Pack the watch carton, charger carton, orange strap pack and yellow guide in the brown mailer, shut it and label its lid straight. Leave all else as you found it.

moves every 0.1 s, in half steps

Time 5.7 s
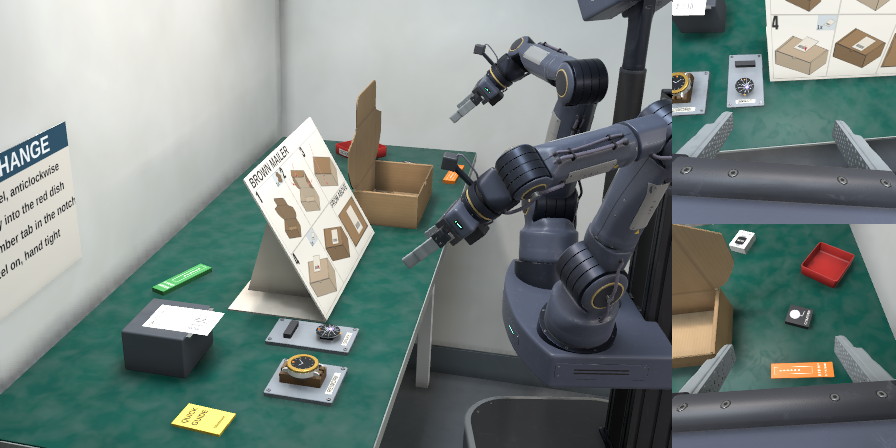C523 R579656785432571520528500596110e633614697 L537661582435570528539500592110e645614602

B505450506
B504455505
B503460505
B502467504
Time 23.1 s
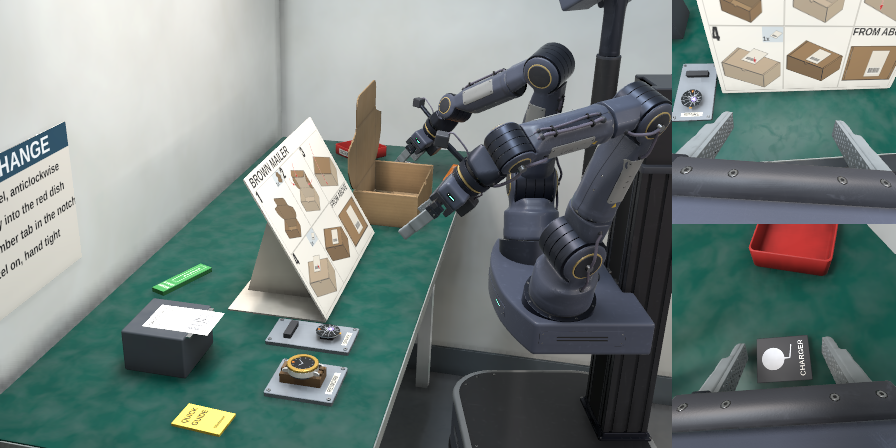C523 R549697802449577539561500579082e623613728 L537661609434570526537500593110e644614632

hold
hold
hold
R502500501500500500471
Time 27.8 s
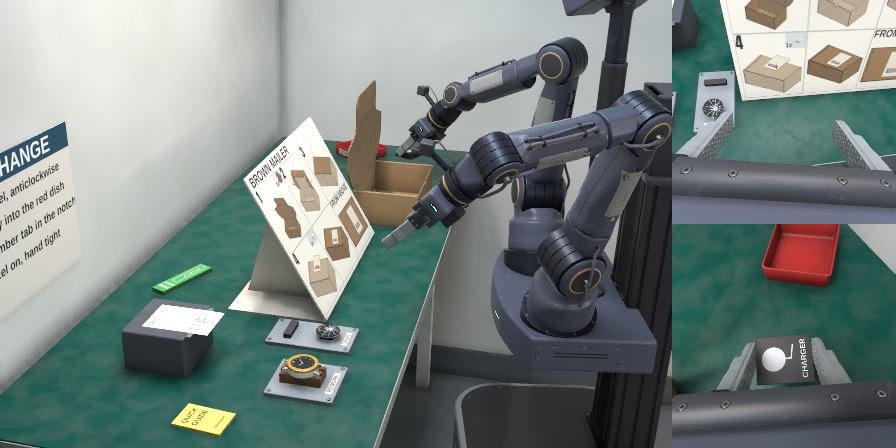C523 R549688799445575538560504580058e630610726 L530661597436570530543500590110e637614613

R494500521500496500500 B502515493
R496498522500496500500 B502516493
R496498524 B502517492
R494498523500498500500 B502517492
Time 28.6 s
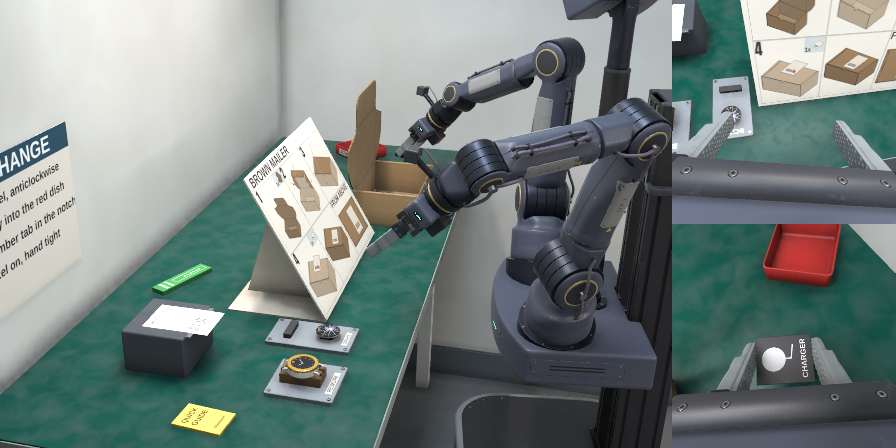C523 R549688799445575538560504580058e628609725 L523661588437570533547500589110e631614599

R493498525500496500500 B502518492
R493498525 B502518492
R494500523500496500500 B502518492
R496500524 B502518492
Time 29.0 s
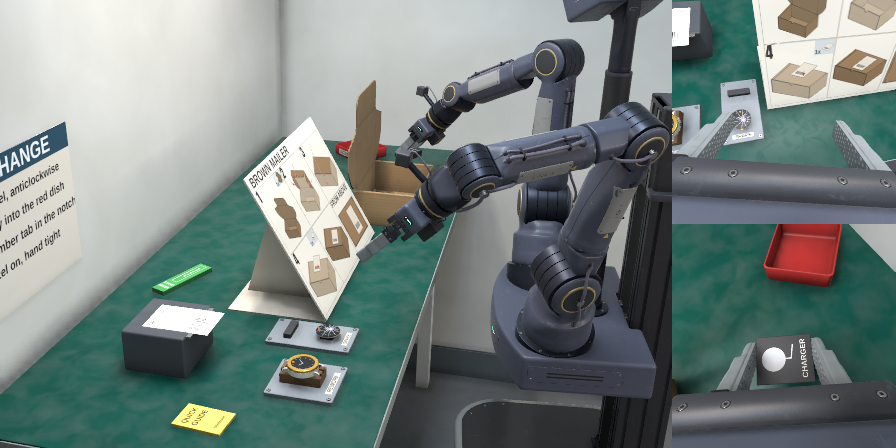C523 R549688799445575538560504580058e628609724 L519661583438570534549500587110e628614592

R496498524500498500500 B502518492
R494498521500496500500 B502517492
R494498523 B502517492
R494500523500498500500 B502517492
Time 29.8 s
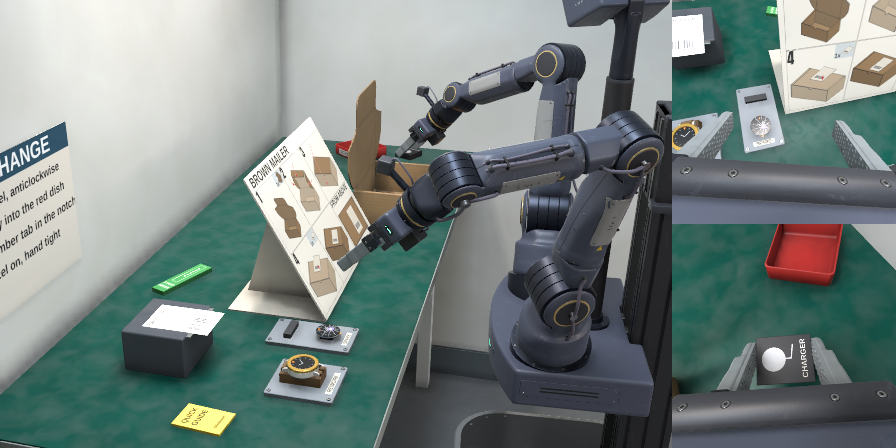C523 R549688798445575537560504580058e628611723 L512661574440570537553500585110e621614578

R494500521 B502515493
R497498520500498500500 B502515493
R497498520500498500500 B502515493
R496498518500496500500 B502514493
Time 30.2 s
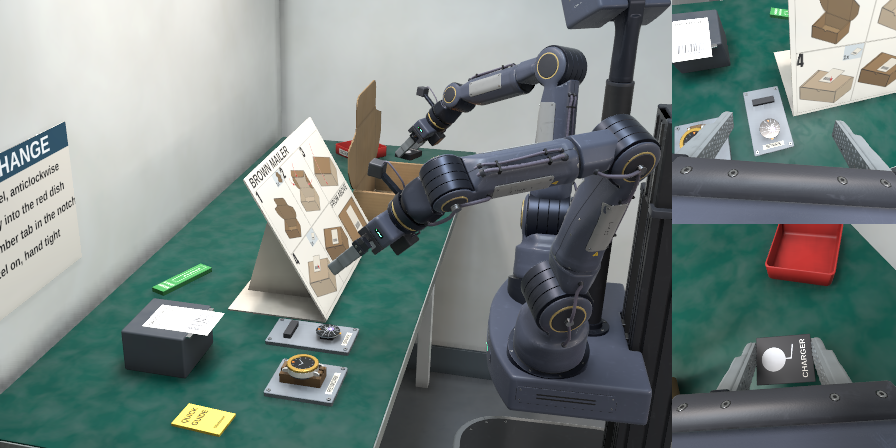C523 R549688798445575538560504580058e629613723 L508661571440570539554500584110e617614572

R495498520 B501514494
R496500518 B501513495
R496498516500498500500 B501512495
R497498514 B502512494
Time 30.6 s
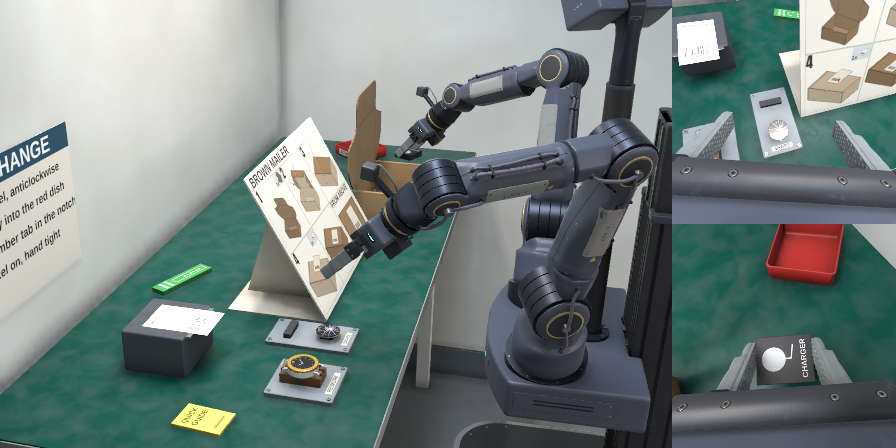C523 R549688798445575538560504580058e631615723 L506661567441570540556500583110e615614567

R497498514500498500500 B502511494
R496498511 B501510495
R497500514500498500500 B501510496
R498500512 B501509496
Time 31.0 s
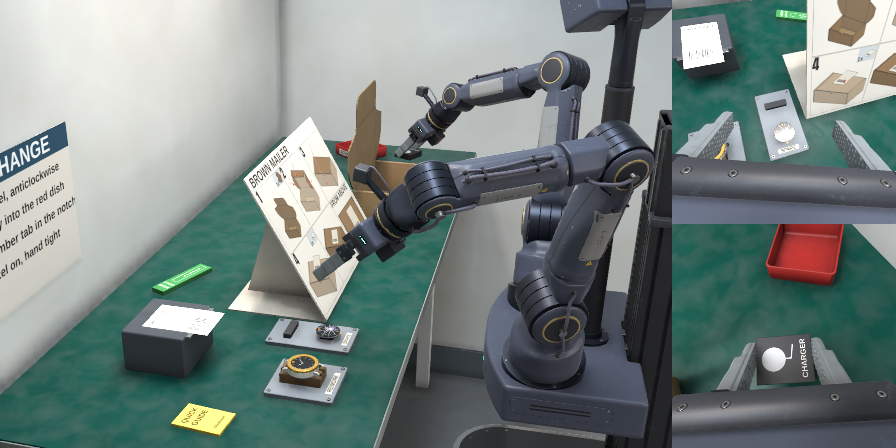C523 R549688798445575538560504580058e631617722 L503661565442570540557500582110e612614563

R499498510502498501500 B501508496
R499498508 B501507497
R499500508500498500500 B501507497
R498498506 B500506498
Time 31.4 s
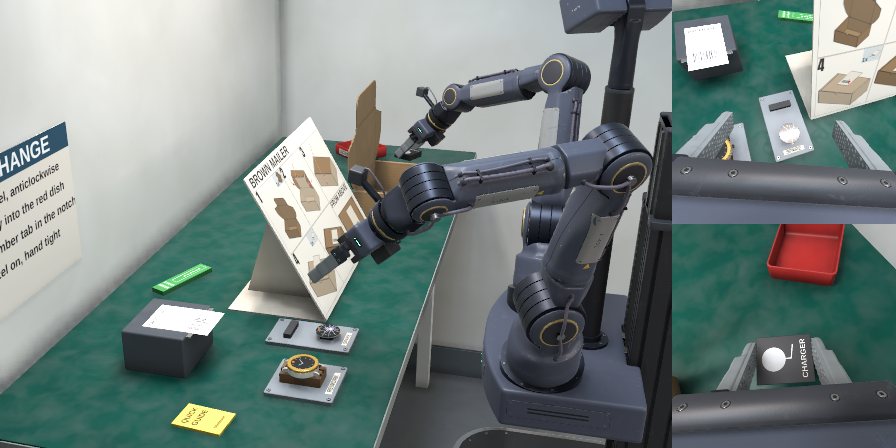C523 R548688798445575538560503580058e631618722 L501661563442571541558500582110e610614560

R500498506 B500505498
R501498504 B500504498
R499498504 B501503498
R499498502
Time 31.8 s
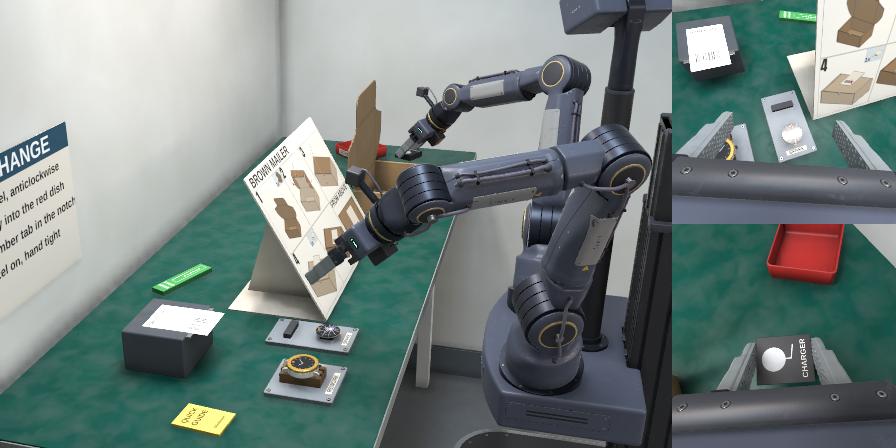C523 R549688797445575538560504580058e632619721 L500661562442570541558500581110e609614559

B500501500
hold
hold
hold
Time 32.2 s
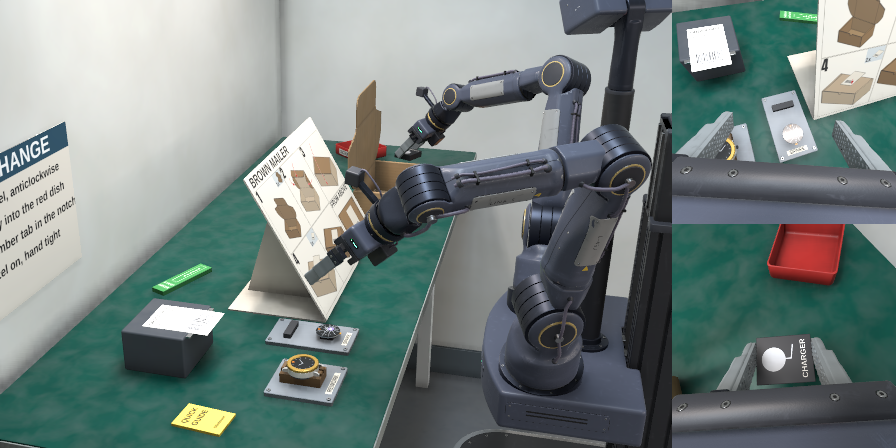C523 R548688797445575538560504580058e632619721 L500661562442571541558500581110e609614558

R501496496 L498500495500498500467
R497486478498494499500 L484502479499492497500
R495474454499486497500 L464506457499484496500
R491462429497480497500 L446514436498478493500
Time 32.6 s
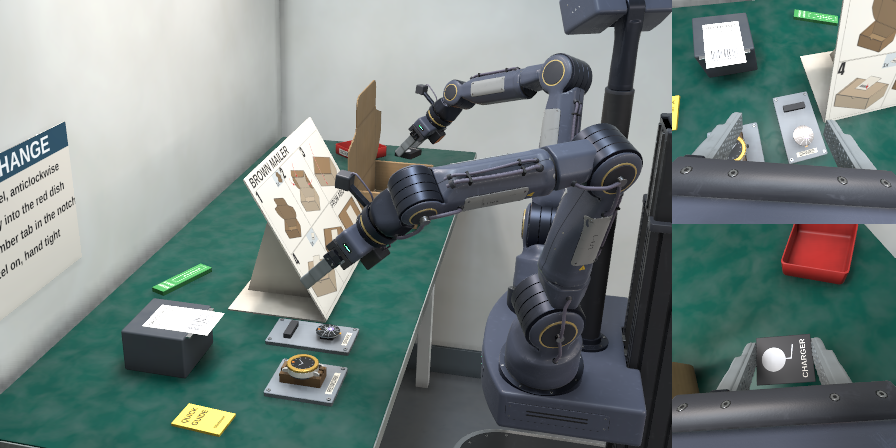C523 R548684791444576534555503583058e631617717 L495662556441572536552499586083e605613558

R490452414495476496500 L435522420500476494500
R489448407495474496500 L434530417501478498500
R489448405495472496500 L437536416500482500500
R488450402495470496500 L440538419499486502500
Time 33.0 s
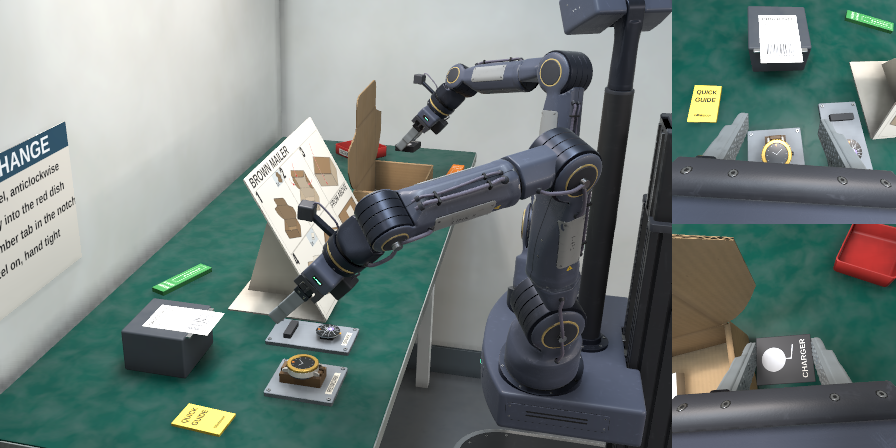C523 R546674772441578521538505592058e626611700 L481668538438574528539498592077e590614556

R488458404497470497500 L438538423501490503500
R477474405501474498500 L437536422501492504500
R463492408504480499500e494496447 L434536423499494504500
R449508418506490502500e492498457 L433534425497496503500
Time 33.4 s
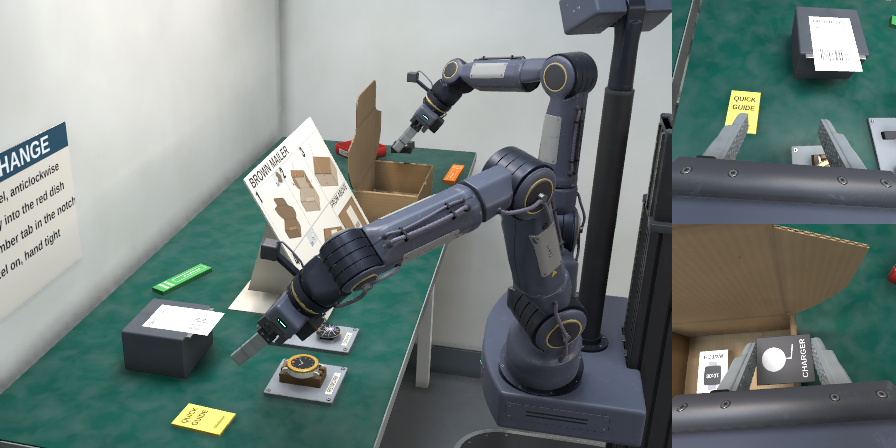C523 R539670752439579512523502597058e624609687 L468677522436573525534498594077e572620552

R443520433505500504500e490498469 L436534428
R447520447505502504500 L448526439497498501500
R462514463505502504500 L462518457
R483506481 L482506479
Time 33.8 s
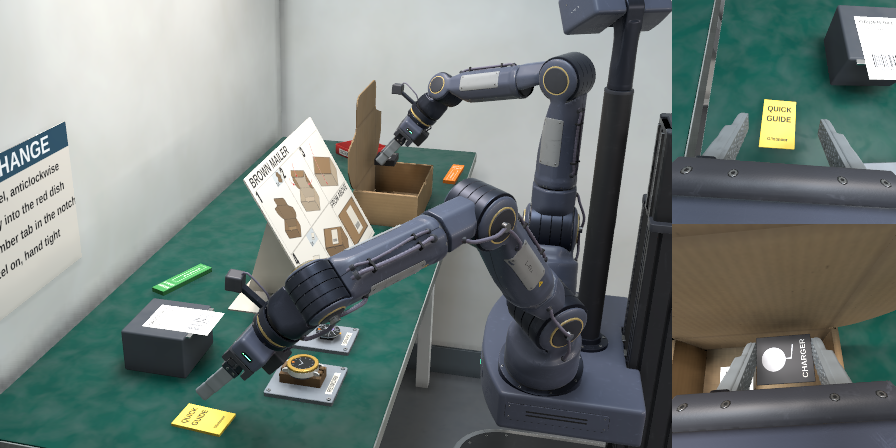C523 R529674741438577516524500597058e622609682 L458682510436573523534499594077e557630546

hold
R502498501
hold
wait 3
L504496501
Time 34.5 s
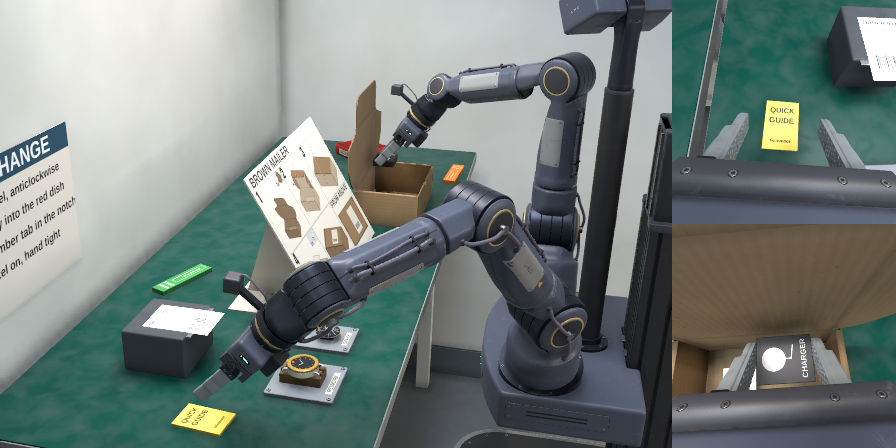C523 R529674741438577515524500597058e622609681 L457682510435573523533500594077e556631545

hold
hold
hold
R502522501
R504548501500502500500
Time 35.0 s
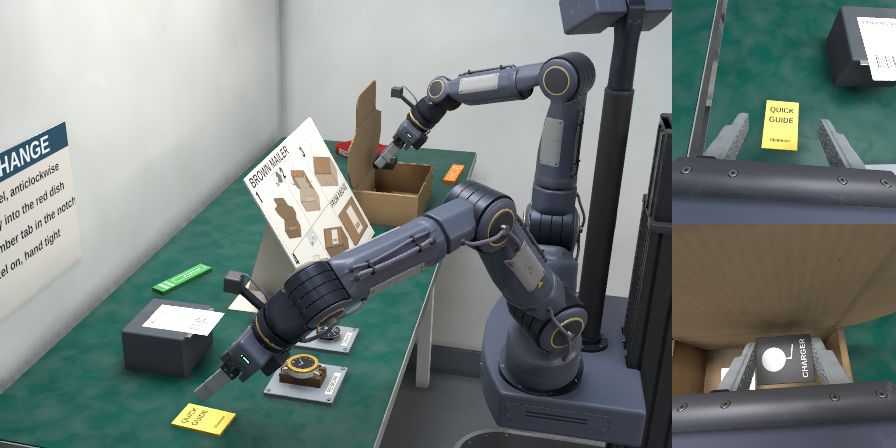C523 R529677741438577516524500597058e622609682 L458682510435573523533500594077e557631545

R503570503
R502576501
R502572501
R504560501
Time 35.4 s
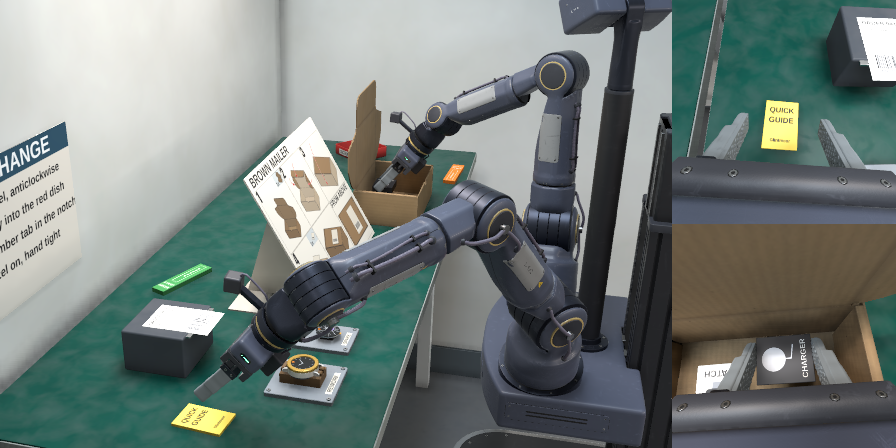C523 R529692741438577516525500597058e622609691 L458682510435573523533500594077e557631545

R504546501
R502532501
R503516499
hold
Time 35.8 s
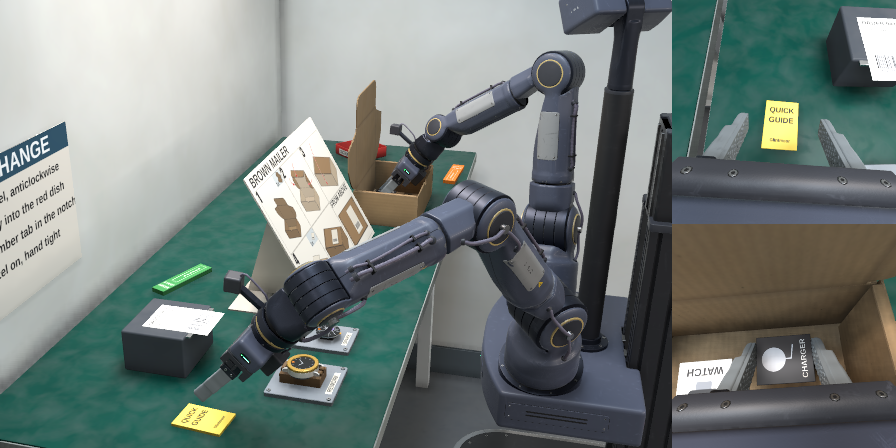C523 R529698741438577516525500597058e622610698 L458682510435573523533500594077e557631545

hold
hold
R502500501500502500511
hold
hold
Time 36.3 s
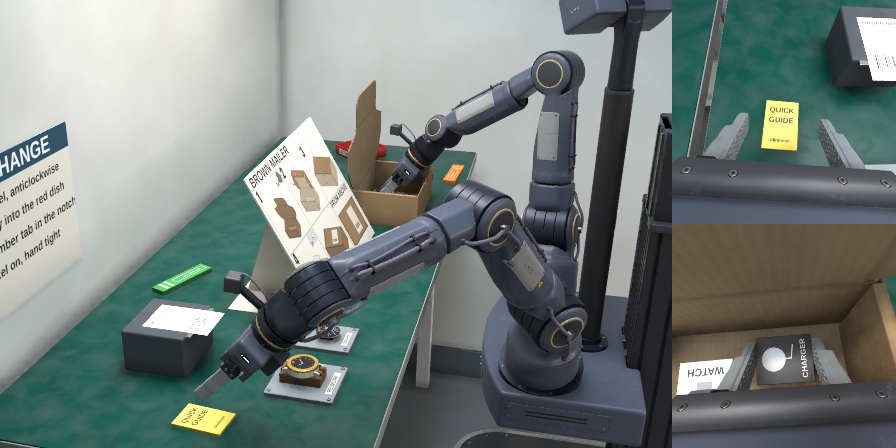C523 R529698741438577517525500597058e621610697 L458682510435573523533500594077e557631545

hold
hold
R502498501
R502484501
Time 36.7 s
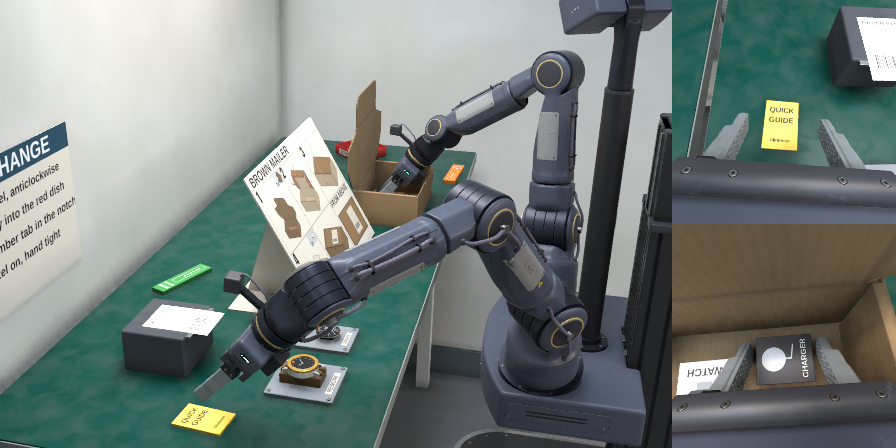C523 R529698741438577517525500597069e621610697 L458682510435573523533500594077e557631545

R502458501
R502432501
R502412501
R505406504499502504500
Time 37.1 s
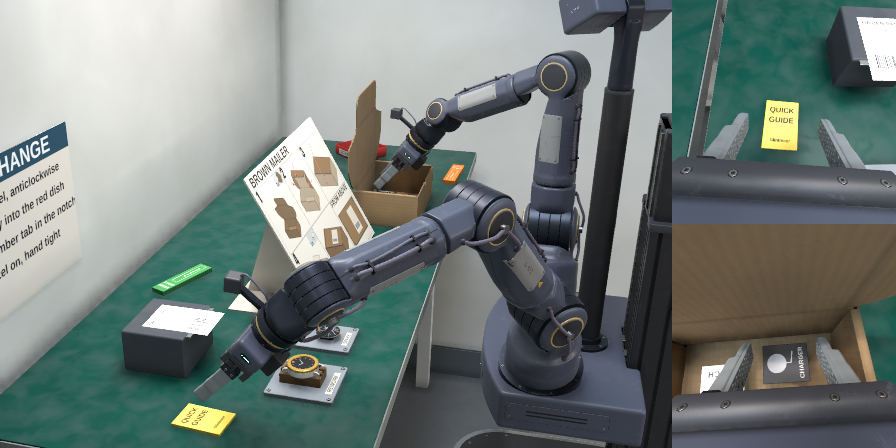C523 R529686741438577517525500597069e622609687 L458682510435573523533500594077e557631545

R509414510500508511500
R515436518500516517500
R522466523503520522500
R526484528503524527500
